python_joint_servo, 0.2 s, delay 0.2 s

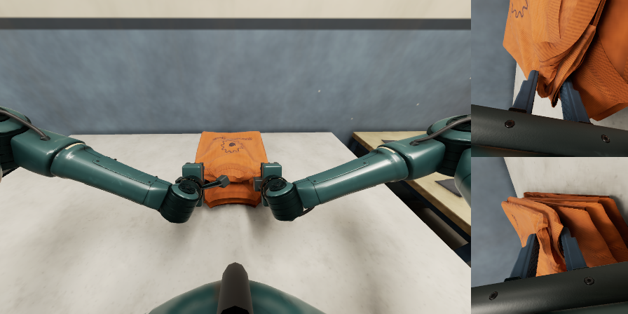R joints 97 31 -118 127 -161 83 23, 491 -94 882, 87 2 -50, -50 -2 -87, 30. L joints 101 31 -124 129 -161 83 28, 490 112 886, 88 1 -48, -48 0 -88, 30. Torso joints 309. Base. Head 0 38. Camera 116 0 1250, 79 0 -61, 0 -100 0
right.servo_j([1.693, 0.535, -2.066, 2.217, -2.803, 1.455, 0.398])
right.gripper.move(0.030)
left.servo_j([1.768, 0.542, -2.156, 2.246, -2.812, 1.454, 0.481])
left.gripper.move(0.030)
torso.move(0.309)
base.move(0.000, 0.000, 0.000)
head.move(-0.002, 0.662)

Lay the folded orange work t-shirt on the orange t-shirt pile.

right.servo_j([1.698, 0.539, -2.061, 2.222, -2.792, 1.452, 0.391])
left.servo_j([1.775, 0.546, -2.149, 2.250, -2.795, 1.451, 0.473])
